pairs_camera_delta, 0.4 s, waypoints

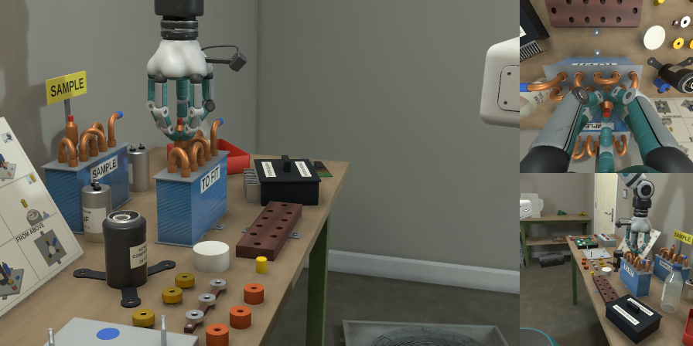R -131 -70 1064, -2 96 27, -93 8 -35, 14, tips 0 -14 146, 13 -4 146, 9 13 147, -10 13 146, -14 -4 146. Base. Camera 414, 1 -96 -29

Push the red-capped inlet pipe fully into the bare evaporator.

position x=+0 y=+6 z=+0 grip=+13 thumb thumb_x=+0 thumb_y=+29 thumb_z=-22 index index_x=-38 index_y=+13 index_z=-37 middle middle_x=-26 middle_y=-33 middle_z=-38 ring ring_x=+25 ring_y=-33 ring_z=-37 little little_x=+38 little_y=+12 little_z=-35 | base forward=+0 left=+0 turn_left=+0.0
